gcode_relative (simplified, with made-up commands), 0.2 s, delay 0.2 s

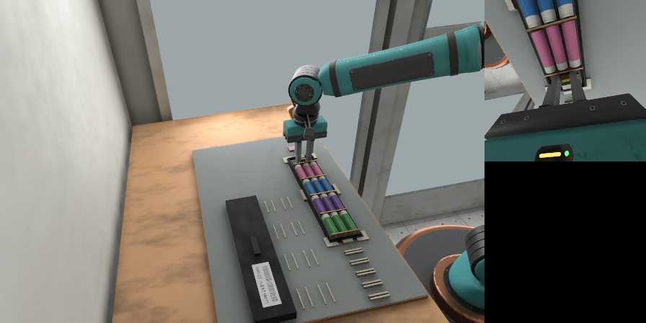R 431 -424 38, 0 0 -100, 94 -34 0, 20. Camera 993 235 648, -39 -71 -58, -86 51 -6

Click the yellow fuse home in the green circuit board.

G91 G1 X0.0 Y0.1 Z8.4 A0.6 B0.0 C0.0 S19.7
